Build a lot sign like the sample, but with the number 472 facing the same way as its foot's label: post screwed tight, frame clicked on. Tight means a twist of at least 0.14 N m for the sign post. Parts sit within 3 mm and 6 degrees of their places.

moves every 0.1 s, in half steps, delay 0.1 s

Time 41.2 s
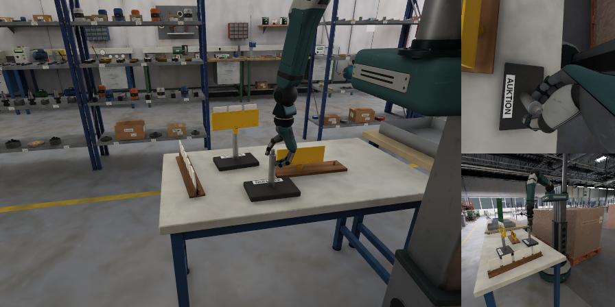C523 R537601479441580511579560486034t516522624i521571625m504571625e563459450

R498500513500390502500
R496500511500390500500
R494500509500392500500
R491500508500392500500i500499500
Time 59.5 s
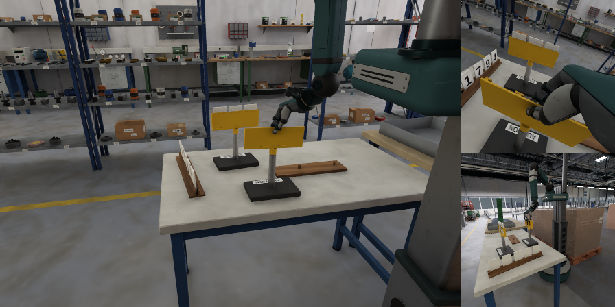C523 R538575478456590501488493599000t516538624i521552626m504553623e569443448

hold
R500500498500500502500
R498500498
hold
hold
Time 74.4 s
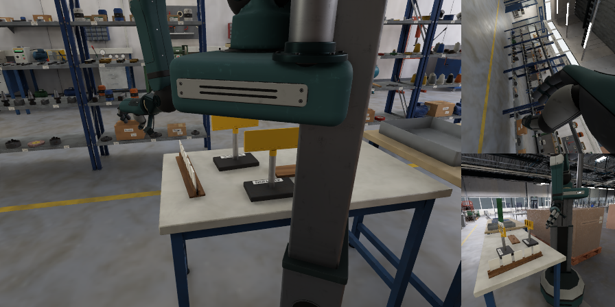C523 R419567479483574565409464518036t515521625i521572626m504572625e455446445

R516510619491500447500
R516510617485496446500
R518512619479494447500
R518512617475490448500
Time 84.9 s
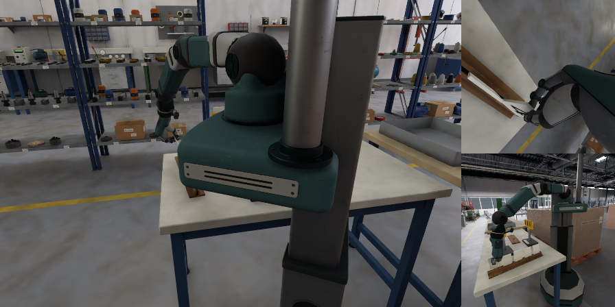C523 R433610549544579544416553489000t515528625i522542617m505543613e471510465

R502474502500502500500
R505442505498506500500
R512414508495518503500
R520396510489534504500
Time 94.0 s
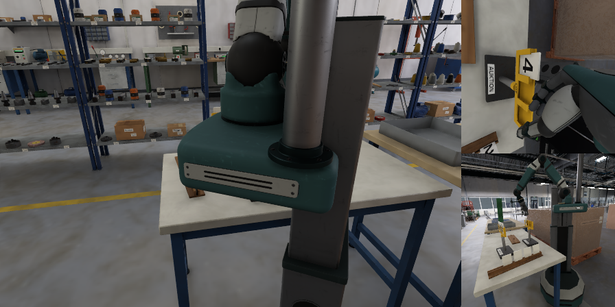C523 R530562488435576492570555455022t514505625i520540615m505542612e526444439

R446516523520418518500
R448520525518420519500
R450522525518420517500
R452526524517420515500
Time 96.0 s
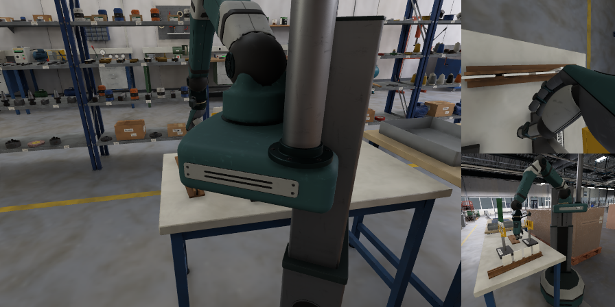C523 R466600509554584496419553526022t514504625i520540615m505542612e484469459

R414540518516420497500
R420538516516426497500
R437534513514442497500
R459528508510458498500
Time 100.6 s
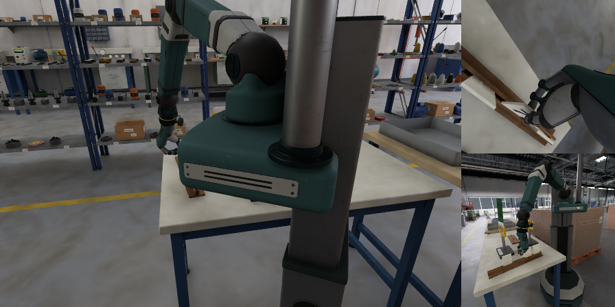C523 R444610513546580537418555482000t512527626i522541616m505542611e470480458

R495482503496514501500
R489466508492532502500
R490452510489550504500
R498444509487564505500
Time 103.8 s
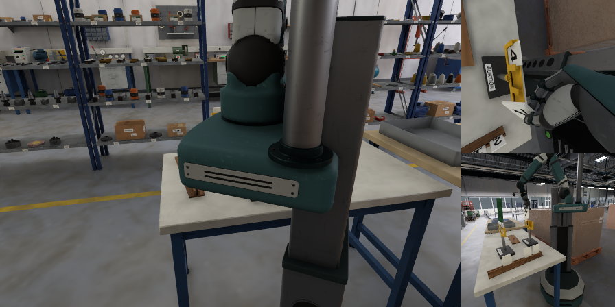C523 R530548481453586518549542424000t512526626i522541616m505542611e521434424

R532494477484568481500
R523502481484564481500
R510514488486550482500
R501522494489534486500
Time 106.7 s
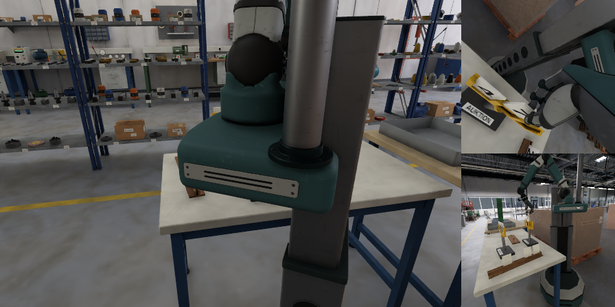C523 R538561476476595522511525404000t512526626i522541616m505542611e525439432

R500538498
R500540500
R500536500
R500528500
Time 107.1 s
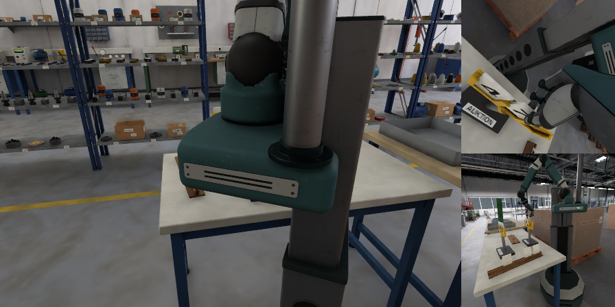C523 R538569476476595522511525404000t512526626i522541616m505542611e527443438

R500518500
R500510500
hold
hold
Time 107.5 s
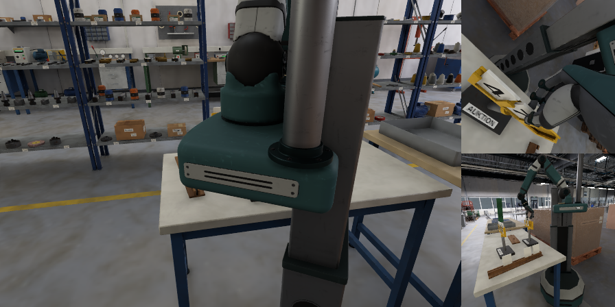C523 R538572476476595522511525404000t512526626i522541616m505542611e527444440

hold
Rt503494500i499500499m500500502
Rt506487501m500499501
Rt507487501
Rt504487500
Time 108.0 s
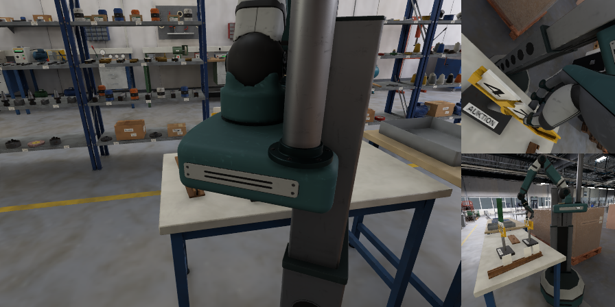C523 R538571476476595522511525404010t517517626i521541615m505541612e527444439

Rt499490499
Rt496492499m500501500
Rt496491499
hold
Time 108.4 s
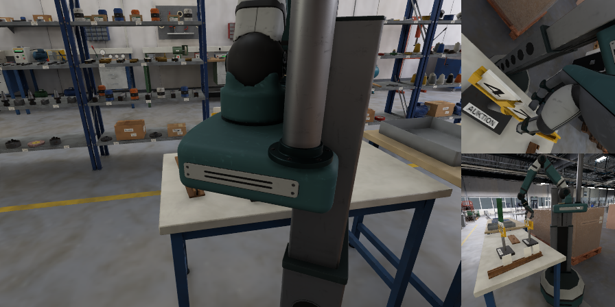C523 R538571476476595522511525404020t516506626i521541615m505541612e527444439

Rt499497499
hold
hold
Rt500501500
R500496498
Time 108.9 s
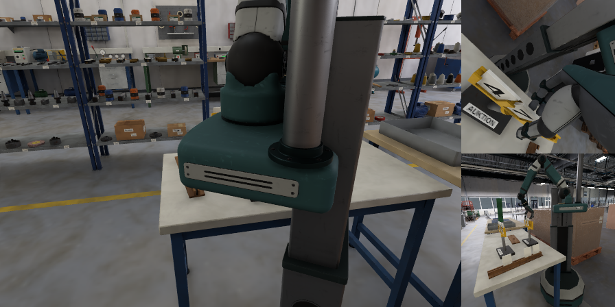C523 R538571476476595522511525404023t515503625i521541615m505542612e527444439

R499480496t500501500
R500464492500496502500
R495468495506480509500
R486478503511460514500
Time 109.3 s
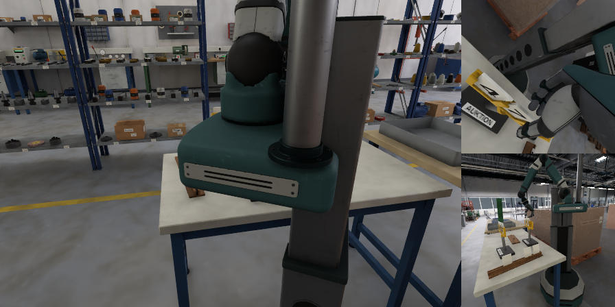C523 R537566475472593522516528405022t515504625i521541615m505542612e526441435

R469484510514440520500
R454484515515428523500
R448486517515422522500
R449488519517420521500
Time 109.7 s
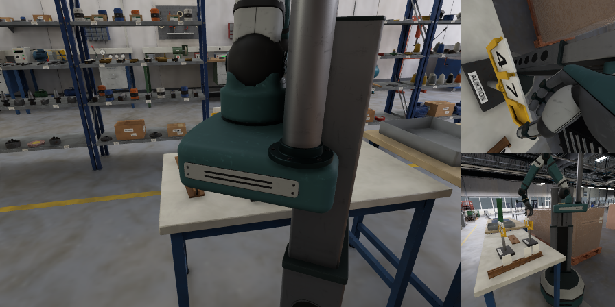C523 R527562478448585511555543428022t515504625i521541615m505542612e522438432

R453492518517420521500
R457496517514420520500
R458500517512420520500
R462504516512418518500
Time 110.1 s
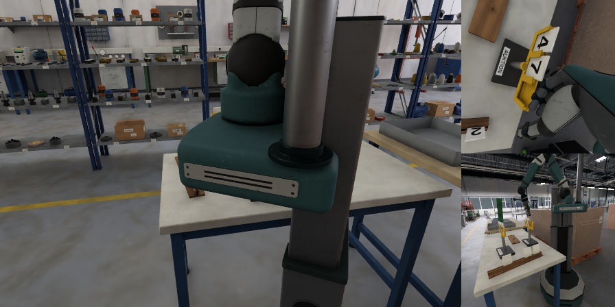C523 R516561481437576483577559476022t515504625i521541615m505542612e518438433

R466508515514418518500
R466512511513418516500
R467514509511418514500
R469518508511418514500
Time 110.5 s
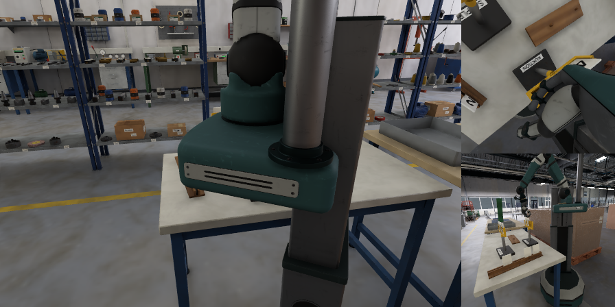C523 R507563482451571450563569536022t515504625i521541615m505542612e514440436

R469522506511418512500
R468524502511418512500
R465526501510418510500
R465530499510418508500
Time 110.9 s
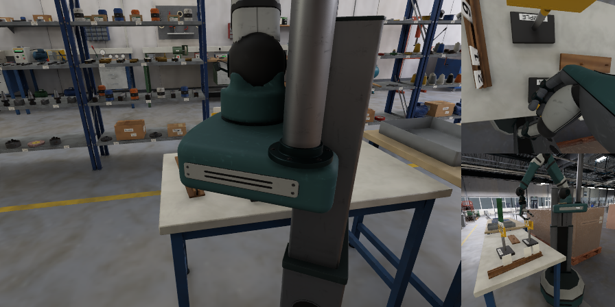C523 R500569483483573434523568569022t515504625i521541615m505542612e510443440

R463534497510416508500
R460536496509416506500
R456538493509418506500
R455540491509418504500
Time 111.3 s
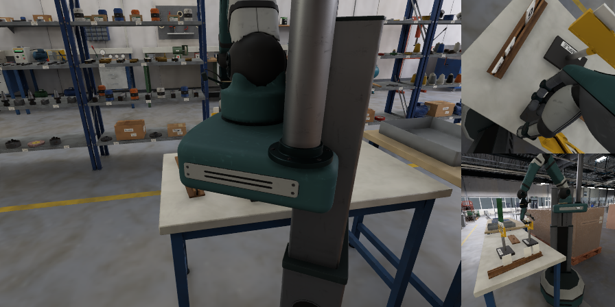C523 R492578482522577440473563572022t515504625i521541615m505542612e503446443

R453544489509416504500
R449548488509416504500
R444550487511418502500
R442552485511418502500
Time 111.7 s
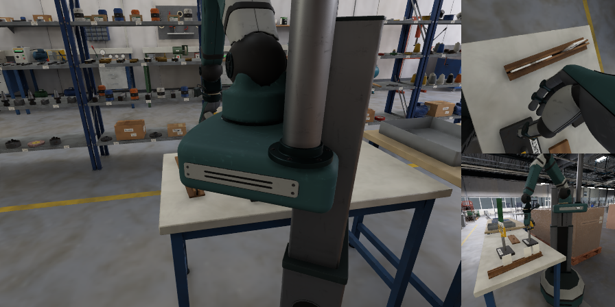C523 R482589480550581470432558545022t515504625i521541615m505542612e493451447

R438556486510416500500
R434558485510416500500
R432562485510420500500
R436560487508426500500
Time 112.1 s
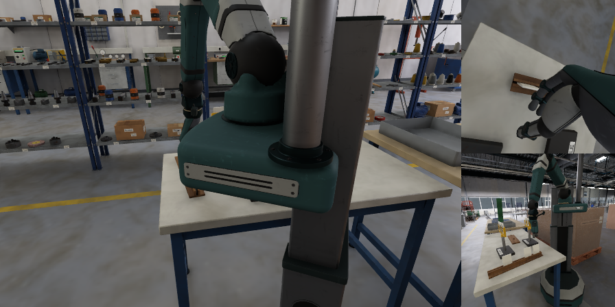C523 R469600479557582505418556506022t515504625i521541615m505542612e480459449

R451552488508442500500
R465542491506458501500
R481524496504478501500
hold
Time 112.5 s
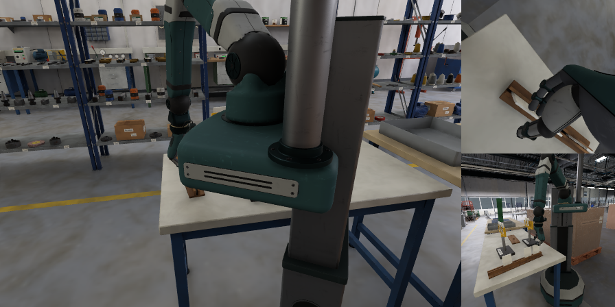C523 R461609479552581527420557481022t515504625i521541615m505542612e472466450

R498500498500500500500
R500498498
hold
R500502500
R500510500
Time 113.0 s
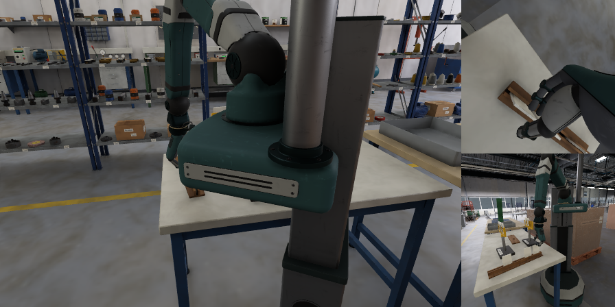C523 R461610479551581527420557481022t515504625i521541615m505542612e472466450

R500518500
R500526500500498500500
R500530500
R502528500
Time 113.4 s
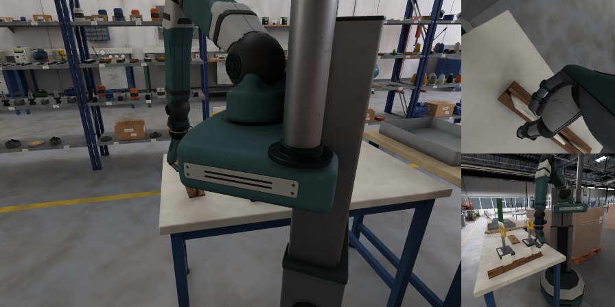C523 R461615479551581528420557480022t515504625i521541615m505542612e470471452

R502520502
R502510502
hold
hold
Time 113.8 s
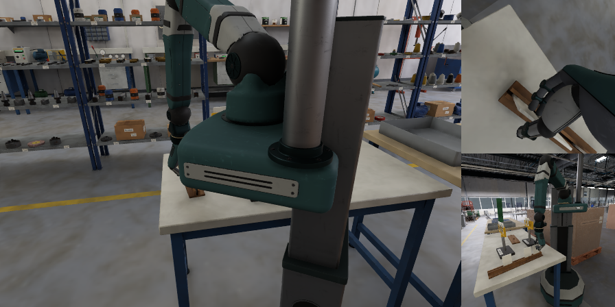C523 R461617479551581528420557480022t515504625i521541615m505542612e470473454

R500500498t500513500
Rt497512501
R500500500
Rt498508501
Rt500510500
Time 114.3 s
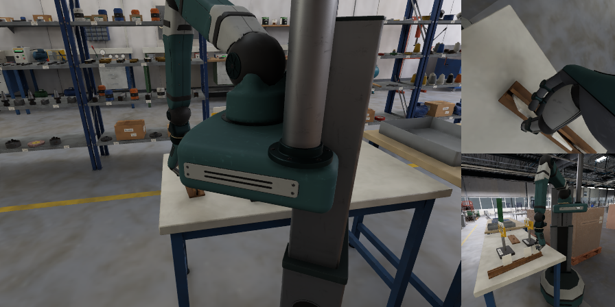C523 R461617479551581528420557480010t512516626i521541615m505542612e470473454

Rt501511500
Rt501511499
Rt501512499i500500501
Rt501514498i499499501
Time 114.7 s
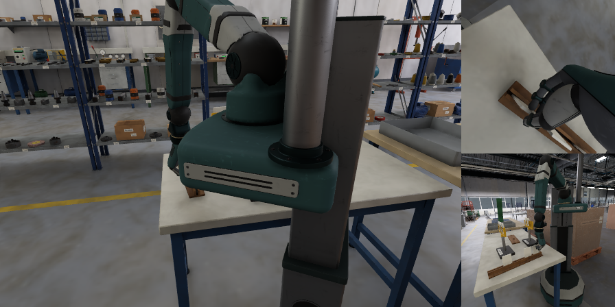C523 R461617479551581528420557480003t513524626i521542616m505542612e470473453

Rt501515497i499497500
Rt501516497
Ri500497498m500498499
Rt502516496m500497498
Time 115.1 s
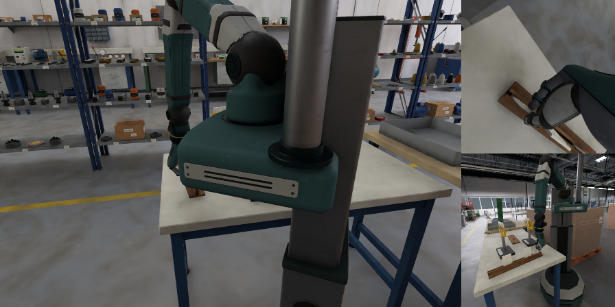C523 R461617479551581528420557480002t513526626i521544618m505543612e470473453

R498500498500498500500
R491496496m500498499
R489494496500496500500m500496499
R487490497500496500500t501513497m500497498
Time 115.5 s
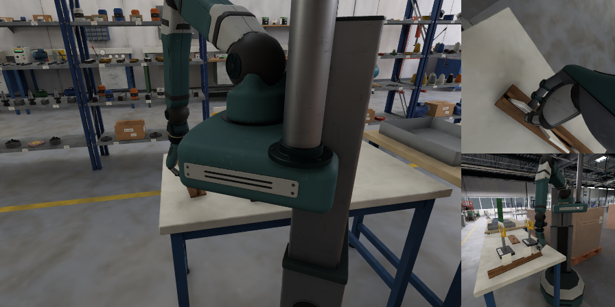C523 R459616478551581529421557478000t513529625i522544618m505543613e469472452

R485486495500496500500t501512497
R484482493500496500500m500496497
R487476495500496500500i499497499
R491472498
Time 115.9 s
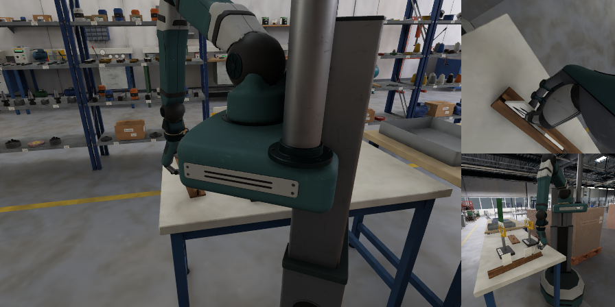C523 R456612477550581531421557476000t513529625i522543618m505544613e468469449

R496480499
hold
hold
hold
R505492503498516500500
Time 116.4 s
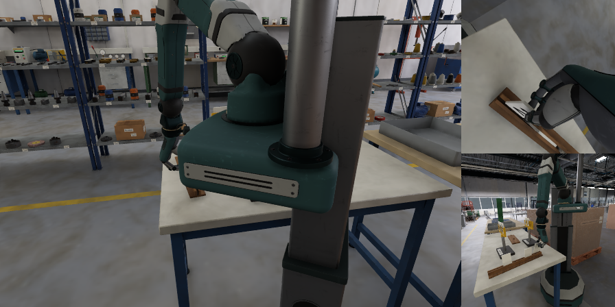C523 R455610477550581531421557476000t513529625i522543618m505544613e468467448

R511480504494536499500
R524466507492554500500
R537454509492568500500
R547446511492576500500
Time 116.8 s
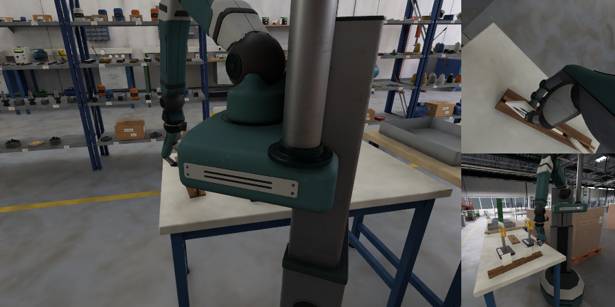C523 R459604477556582510417556499000t513529625i522543618m505544613e474462448

R553442512492580500500
R557442511492580500500
R559444510492580500500
R557448511491580498500
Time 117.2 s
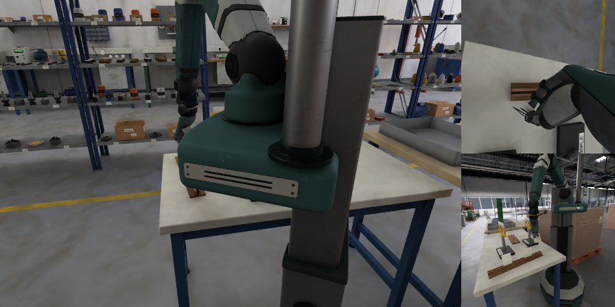C523 R471592478550582472431557543000t513529625i522543618m505544613e486453446

R555450509491580498500
R553452508493580497500
R551454508493580497500
R548458506493580495500
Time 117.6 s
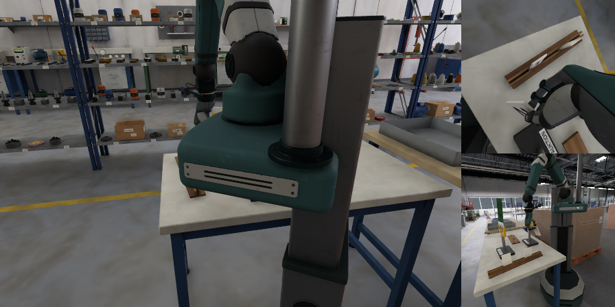C523 R482581478524579444469561573000t513529625i522543618m505544613e497446443

R546460505493580495500
R541462502493580495500
R539466500493580493500
R537468501493580493500
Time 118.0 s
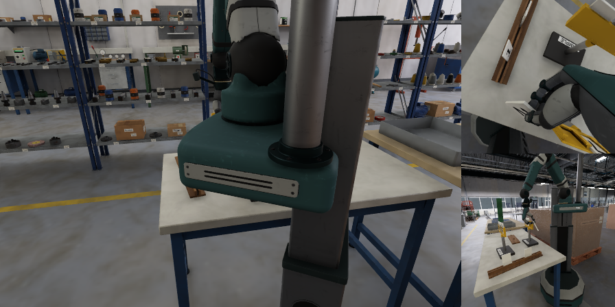C523 R491572479488576436518565574000t513529625i522543618m505544613e505442438

R535470499492578491500
R532470498492578491500
R529472494492580489500
R527474492492580489500
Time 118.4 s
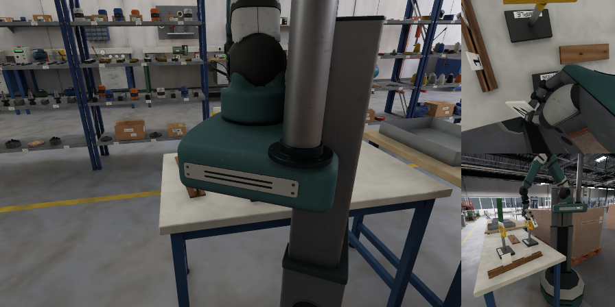C523 R499564479453574452563566540000t513529625i522543618m505544613e510438433

R527474492491578487500
R525476493491578487500
R525476491491578486500
R522476489491578484500
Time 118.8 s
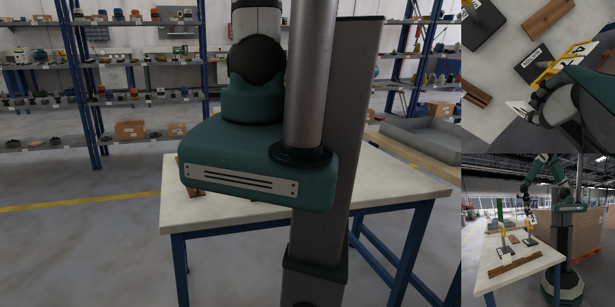C523 R504560478440577477579561498000t513529625i522543618m505544613e513435427

R522476489490578482500
R524476489490578482500
R526476489490578480500
R528478488489578478500
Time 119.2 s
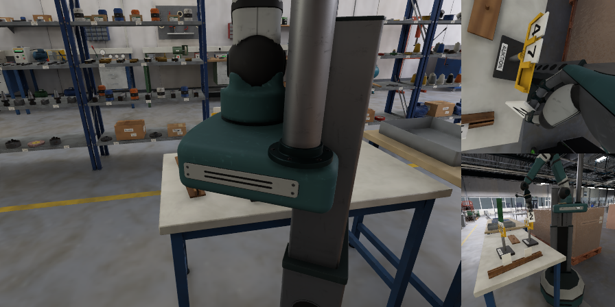C523 R511554476448585510566547442000t513529625i522543618m505544613e514433422

R528480488487576478500
R531482490489574478500
R529486490489568478500
R523496491492554481500
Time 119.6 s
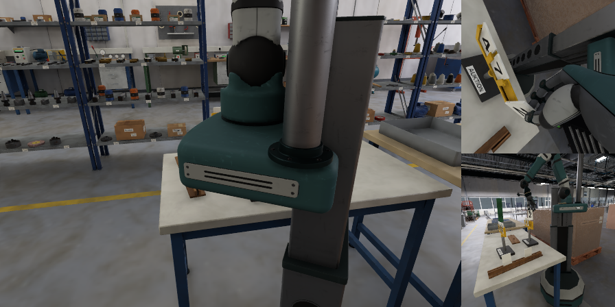C523 R518551475470592524535534413000t513529625i522543618m505544613e515432420

R513506495493540487500
R506506499496520493500
hold
hold
